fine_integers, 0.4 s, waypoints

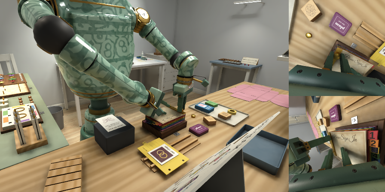R 391 134 897, 0 84 -54, -1 -54 -84, 25. L 425 206 892, 0 0 -100, 26 -97 0, 21. Base. Camera 834 -365 1212, -71 60 -36, 64 77 3
39106,13446,89661,-21378,42,67,2529,42467,20610,89246,-31119,-4120,-49,2087,0,0,0

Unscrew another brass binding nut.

39109,13432,89521,-21411,38,72,2595,42498,20614,89191,-26729,-16519,-140,0,7,-2,0
